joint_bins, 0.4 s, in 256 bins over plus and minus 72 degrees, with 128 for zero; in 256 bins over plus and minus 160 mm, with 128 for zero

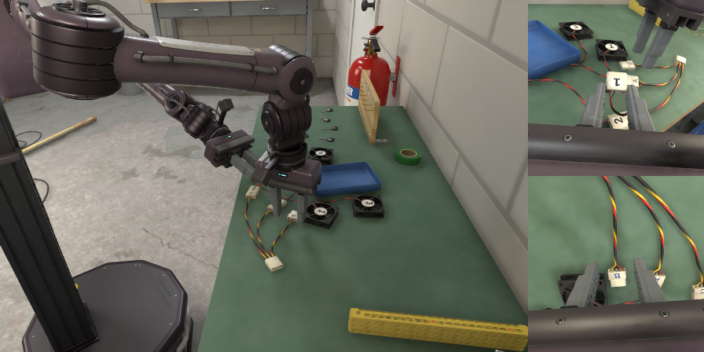R joints 108 99 -122 95 -72 -2 57, 340 -547 31, 6 4 -100, -48 88 0, 40. L joints 43 -13 -92 65 -2 -7 -128, 362 -405 48, 18 -94 -30, -97 -22 11, 23. Torso joints 726. Camera -35 -1026 491, 47 71 -52, 82 -57 -3

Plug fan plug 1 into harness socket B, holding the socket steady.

125 125 124 127 135 128 129 78 128 128 128 128 128 128 128 0 128
